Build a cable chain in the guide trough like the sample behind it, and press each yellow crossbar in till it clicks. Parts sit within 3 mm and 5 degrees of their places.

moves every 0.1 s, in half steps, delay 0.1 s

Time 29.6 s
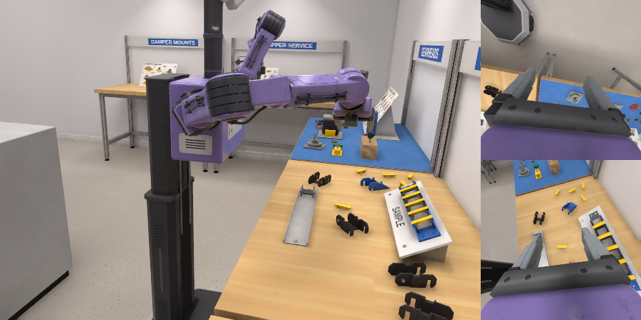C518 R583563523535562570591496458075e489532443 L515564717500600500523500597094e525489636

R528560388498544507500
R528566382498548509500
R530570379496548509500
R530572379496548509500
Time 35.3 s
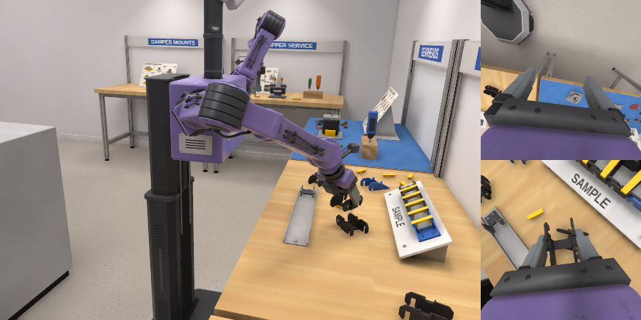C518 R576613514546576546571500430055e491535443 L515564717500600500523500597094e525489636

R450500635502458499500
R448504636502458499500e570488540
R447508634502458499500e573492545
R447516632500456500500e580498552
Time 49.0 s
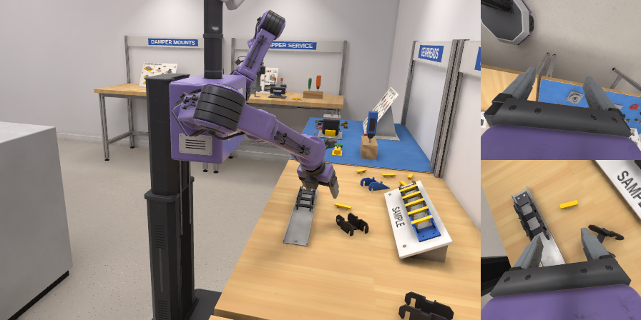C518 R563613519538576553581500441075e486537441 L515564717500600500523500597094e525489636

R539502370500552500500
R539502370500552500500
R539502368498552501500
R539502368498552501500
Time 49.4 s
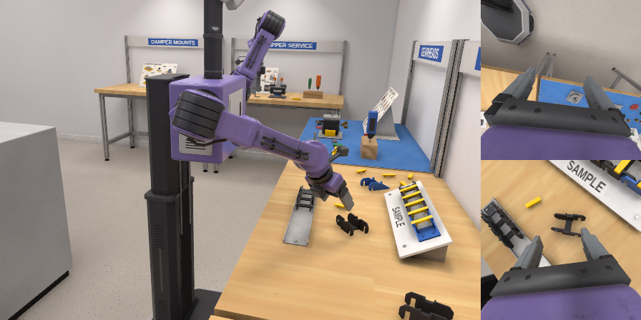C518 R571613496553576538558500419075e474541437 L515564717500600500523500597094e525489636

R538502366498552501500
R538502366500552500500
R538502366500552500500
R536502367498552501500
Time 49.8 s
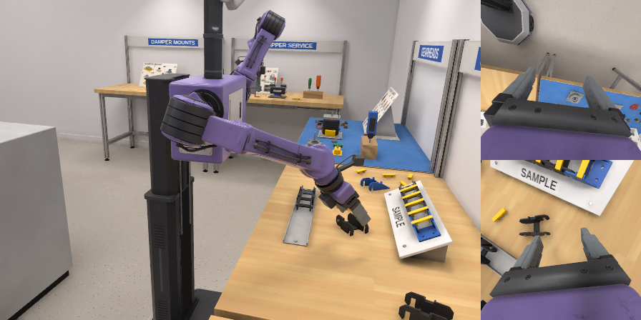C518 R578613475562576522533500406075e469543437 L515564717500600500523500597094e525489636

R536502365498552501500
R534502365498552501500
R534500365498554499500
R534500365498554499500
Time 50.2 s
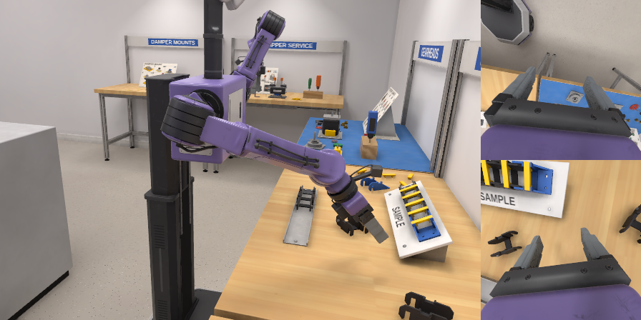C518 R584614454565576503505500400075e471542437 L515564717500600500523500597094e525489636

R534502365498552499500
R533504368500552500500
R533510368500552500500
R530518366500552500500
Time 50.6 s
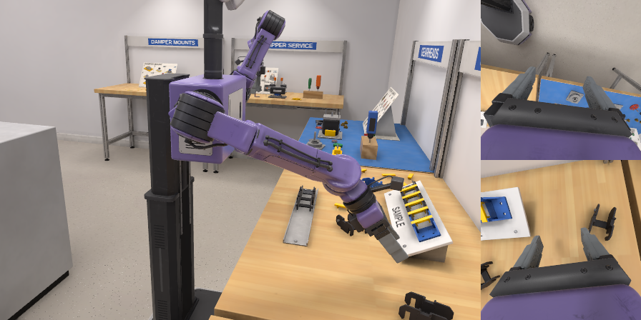C518 R589614435564576487479500402075e475541438 L515564717500600500523500597094e525489636

R530528366498552499500
R528536380498548499500
R523542400498540499500
R517536430498528501500
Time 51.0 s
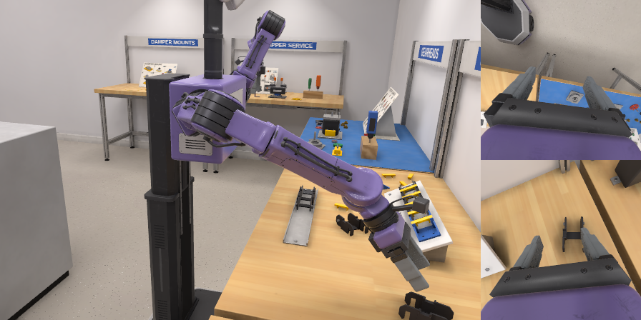C518 R594619413557576468451500413075e488541441 L515564717500600500523500597094e525489636

R509524458498516501500
R505512480498508501500
hold
hold
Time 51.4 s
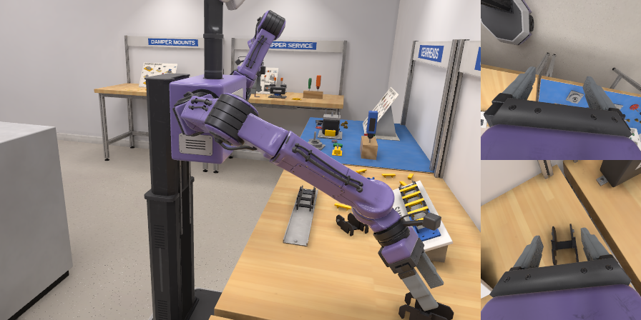C518 R596622408555576464445500417075e492543442 L515564717500600500523500597094e525489636

hold
hold
R496524501500504500500
R494544502500506500500
R494552502
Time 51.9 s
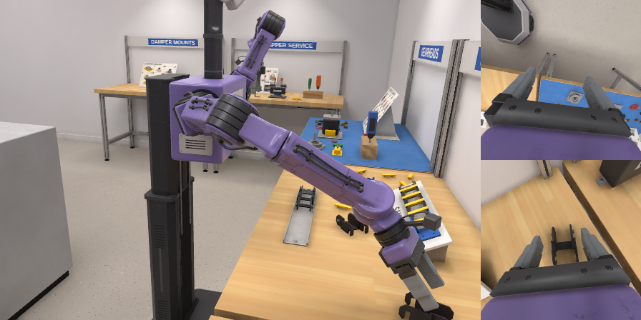C518 R596624408554575463444500417075e493544442 L515564717500600500523500597094e525489636

R496544501
R498528501
hold
hold
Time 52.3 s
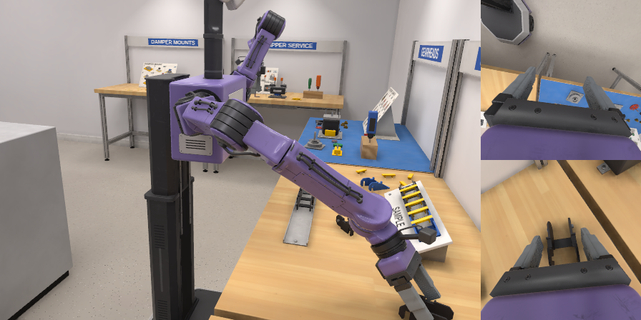C518 R595631408553575462442500418075e495546443 L515564717500600500523500597094e525489636

R501500502500500500460
R500500500500500500460
R500502500500500500460
R500502500500500500490
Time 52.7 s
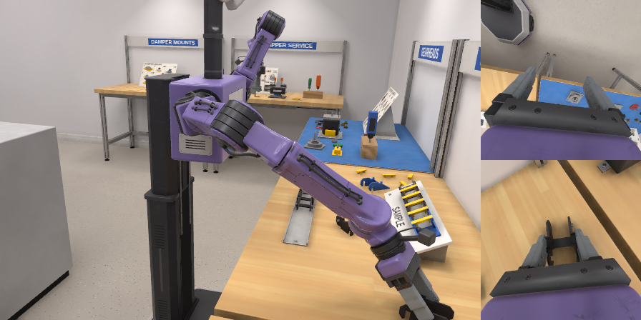C518 R595631408554575462442500418055e495546443 L515564717500600500523500597094e525489636

R500502500500500500490
R500502500500500500490
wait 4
R500480500
R499454502502502499500
R493420519501508498500
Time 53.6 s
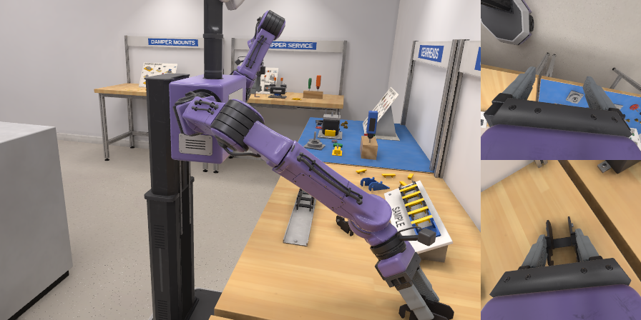C518 R595631408553575462442499418055e495546443 L515564717500600500523500597094e525489636

R484402544500514500500
R472412577500522500500
R463436602500530500500
R458466620500536500500
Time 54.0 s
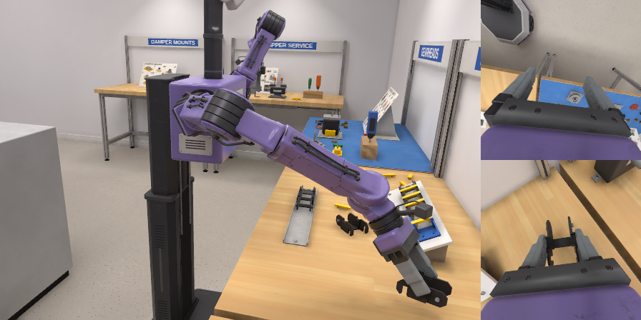C518 R592616416551575458436500423055e488537441 L515564717500600500523500597094e525489636

R454486628500540500500
R453494632501540502500
R451500633501540502500
R450500635499540502500
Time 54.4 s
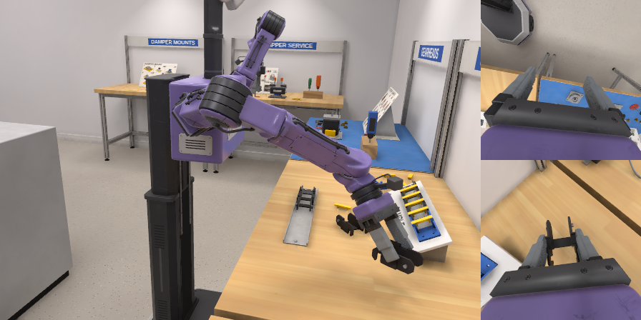C518 R584613436541575449421501438055e491531444 L515564717500600500523500597094e525489636

R450502635498540501500
R450500635498540501500
R450500635500540500500
R448500638501540502500
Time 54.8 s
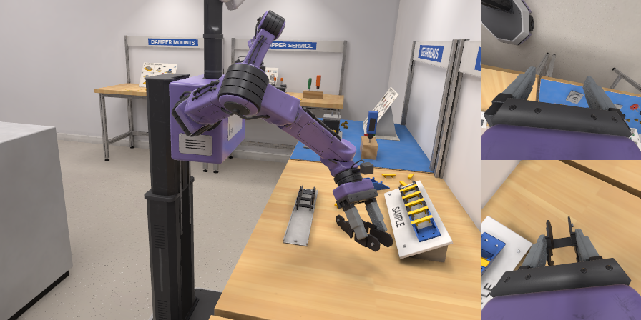C518 R577613455531575441411501454055e499527450 L515564717500600500523500597094e525489636

R448502638501542502500
R448502638501542502500
R448502638501540502500
R448502638501540502500
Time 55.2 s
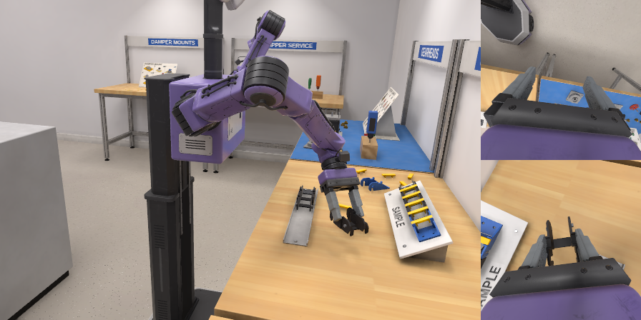C518 R568613479515575436402500478055e515524464 L515564717500600500523500597094e525489636

R449502640500540500500
R449504640500540500500
R449510640500540500500
R449518640501540502500
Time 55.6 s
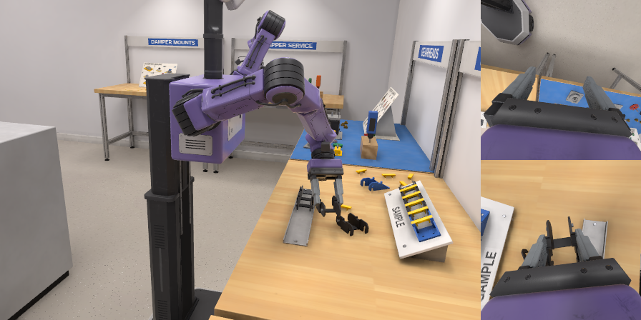C518 R559613501501575434400501500055e525527478 L515564717500600500523500597094e525489636

R451526635501538502500
R459530616502532501500
R465532589502526499500
R477524557
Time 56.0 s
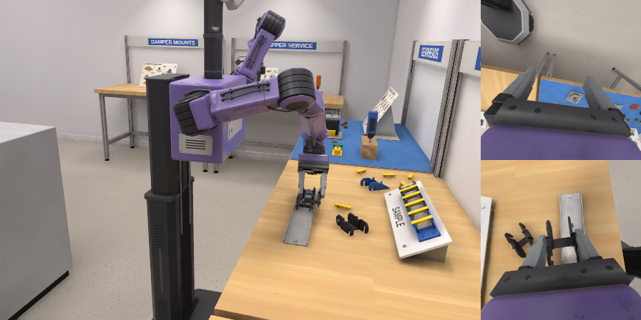C518 R552617521487575435402500520055e533535490 L515564717500600500523500597094e525489636

R488516531502510499500
R495508512
R497504505500502500500
hold
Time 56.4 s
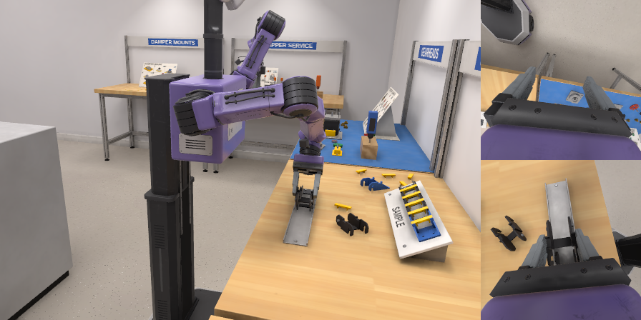C518 R549620527483575436403500526055e534537492 L515564717500600500523500597094e525489636

hold
hold
hold
R500506500
R502514499
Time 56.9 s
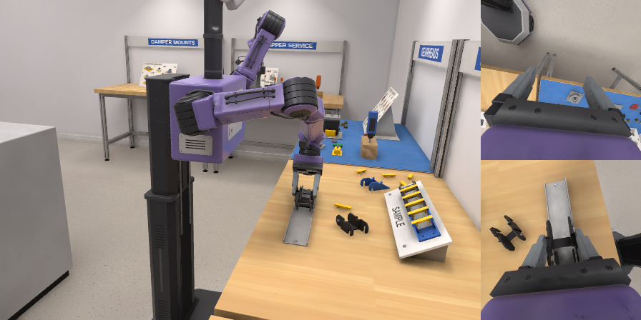C518 R549620527484575436403500525055e534537493 L515564717500600500523500597094e525489636

R500526500
R500536500
R500542500
R500542500
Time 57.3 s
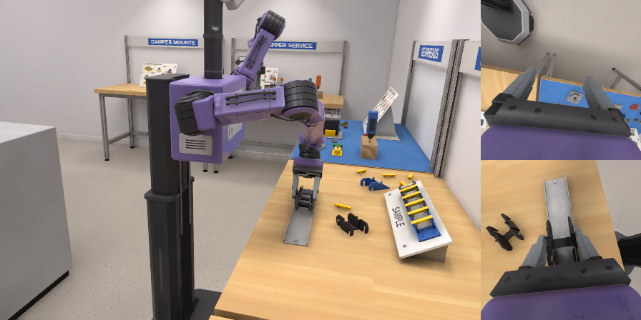C518 R549623527483575436403500526055e535540493 L515564717500600500523500597094e525489636

R500536500
R500530500
hold
R500510500
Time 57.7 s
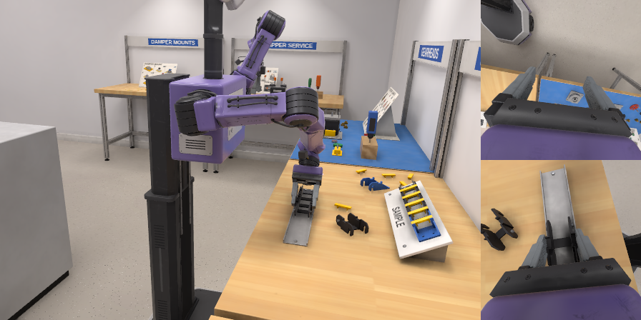C518 R549630527483575436403500525055e536545494 L515564717500600500523500597094e525489636

hold
hold
R499502498500500500520
hold
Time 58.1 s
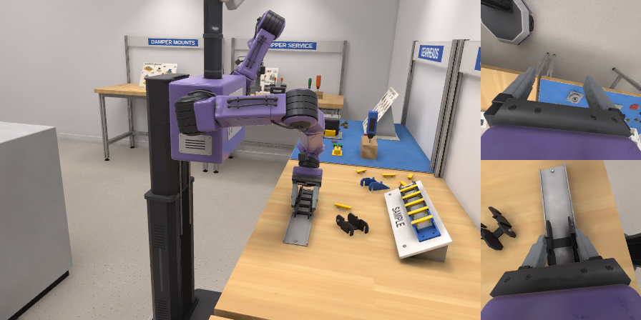C518 R549630527483575436403500525060e536545494 L515564717500600500523500597094e525489636

hold
R500500500
R500496500
R500478500
R505456496500496500500
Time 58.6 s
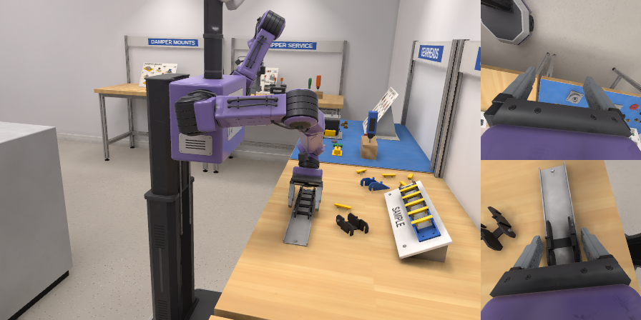C518 R549630527483575436403500525075e536545494 L515564717500600500523500597094e525489636

R527436480502486499500
R552430462502474501500
R573442443504462501500
R584464436504456501500e477446471
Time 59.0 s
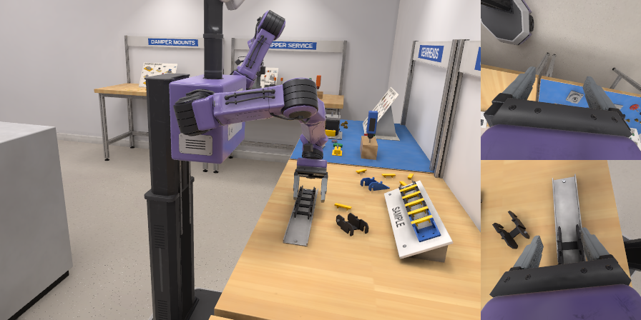C518 R556620522491576436401500514075e533536491 L515564717500600500523500597094e525489636

R589484433504452499500e480466468
R591498434504452499500
R591508434504452499500
R589518435504454499500
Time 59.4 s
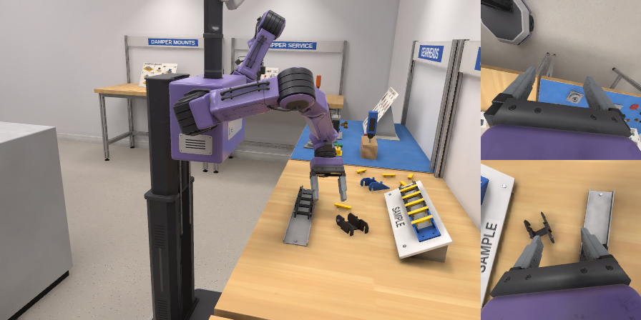C518 R571618512507578438401499487075e530531485 L515564717500600500523500597094e525489637

R578524444504460499500
R562526455502466499500
R540520472502478499500
R523514485
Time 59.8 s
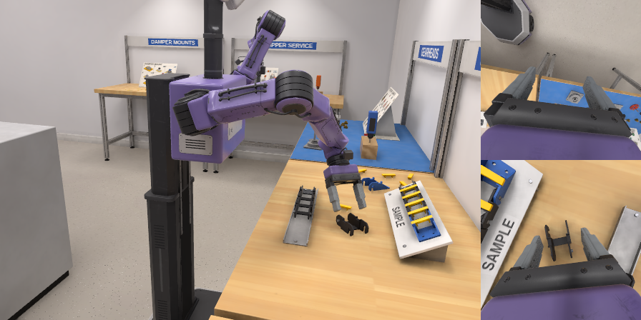C518 R582622504519579442405499468075e529533480 L515564717500600500523500597094e525489637

R508508493
R503504497499498498500
hold
R500500500
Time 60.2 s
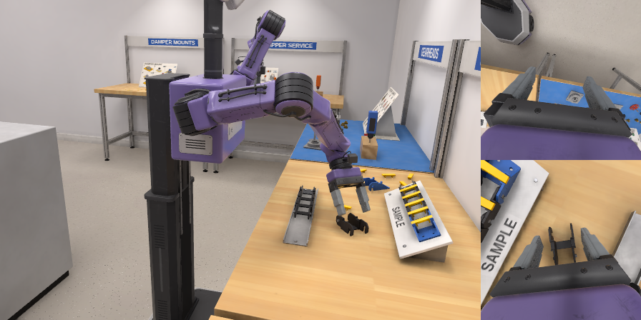C518 R583623503521579442406500466075e529534479 L515564717500600500523500597094e525489637

hold
hold
R501522502
R501542502
R500552500
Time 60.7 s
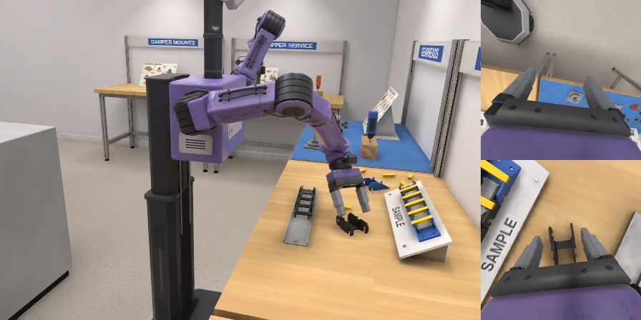C518 R583625504521579442406500466075e529536480 L515564717500600500523500597094e525489636

R500544500
R500526500
hold
hold
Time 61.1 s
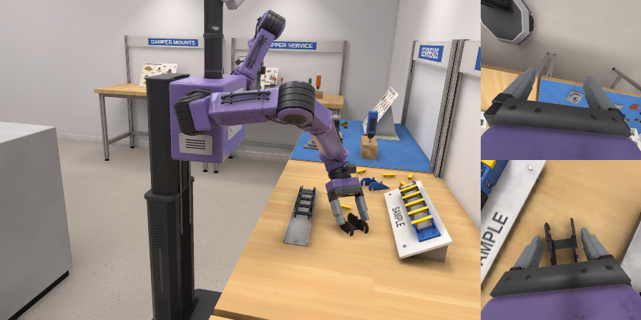C518 R583631504521579442406500466075e530539480 L515564717500600500523500597094e525489636

R500502500500500500460
R499502498500500500460
R499502498500500500460
R499502498500500500490
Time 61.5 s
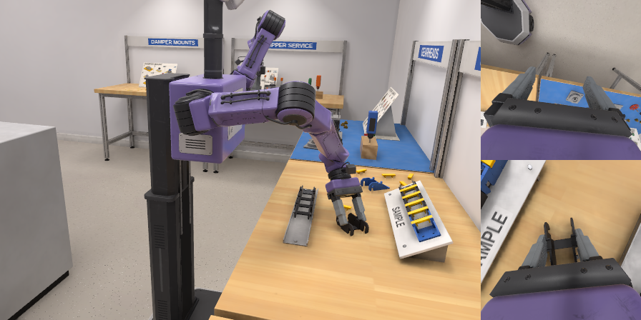C518 R583631504521579442406500466055e530539480 L515564717500600500523500597094e525489636

R500502500500500500490
R500502500500500500490
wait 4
R500480500
R498458501500496500500
R494440502500482500500
